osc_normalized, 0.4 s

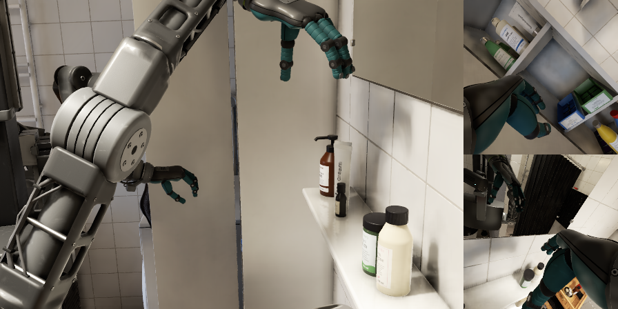R 529 -156 1459, 24 0 -97, 48 -87 12, 96, tips 15 -12 123, 21 106 124, 4 106 125, -13 107 122. L 430 557 1029, 53 11 -84, -84 17 -51, 28, tips 15 -25 125, 21 -68 126, 4 -68 125, -12 -69 122. Base. Camera 206 -848 1523, 25 94 -25, 96 -26 -4

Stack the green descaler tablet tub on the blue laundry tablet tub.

[0.000, 0.000, 0.000, 0.000, 0.000, 0.000, -1.00, 0.000, 0.000, 0.000, 0.000, 0.000, 0.000, 0.000, 0.000, 0.000, 0.000, 0.000, 0.000, 0.112, -0.036, -0.191, 0.109, 0.190, -0.311, 0.42, 0.000, 0.000, 0.000, 0.000, 0.000, 0.000, 0.000, 0.000, 0.000, 0.000, 0.000, 0.000, 0.000, 0.000, 0.000]
